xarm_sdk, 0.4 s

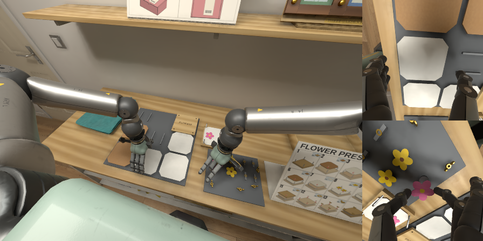R 432 -54 74, 1 -1 -100, -86 51 -1, 47, tips 0 -33 145, 23 96 134, 0 31 146, -23 94 136. L 359 297 73, 0 0 -100, 100 7 0, 126, tips 0 81 142, 23 -80 143, 0 -80 144, -23 -79 143. Base. Head 19 49. Camera 129 27 689, 62 21 -75, 32 -95 0
right.set_servo_cartesian([432.4, -53.7, 74.1, -179.3, 0.0, -120.6])
right.set_gripper_position(316)
right.move_thumb(0.0, -33.4, 144.8)
right.move_index(23.0, 95.8, 134.4)
right.move_middle(0.0, 31.2, 146.4)
right.move_ring(-23.0, 94.5, 136.0)
left.set_servo_cartesian([359.2, 296.7, 73.2, -180.0, -0.2, 93.8])
left.set_gripper_position(850)
left.move_thumb(0.0, 81.4, 141.5)
left.move_index(23.0, -79.9, 143.2)
left.move_middle(0.0, -79.7, 143.9)
left.move_ring(-23.0, -79.4, 143.1)
base.move(0.0, 0.0, 0.0)
head.move(18.8, 48.7)

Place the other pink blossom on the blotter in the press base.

right.set_servo_cartesian([507.2, -53.6, 89.8, -179.3, -0.2, -120.7])
right.set_gripper_position(215)
right.move_thumb(0.0, -30.6, 144.3)
right.move_index(23.0, 95.2, 134.8)
right.move_middle(0.0, 26.8, 145.7)
right.move_ring(-23.0, 98.5, 132.4)
left.set_servo_cartesian([359.5, 296.8, 73.1, -179.9, -0.2, 93.8])
left.move_thumb(0.0, 81.5, 141.2)
left.move_index(23.0, -79.8, 143.3)
left.move_middle(0.0, -79.6, 144.0)
left.move_ring(-23.0, -79.6, 142.9)
base.move(0.1, -0.1, 0.0)
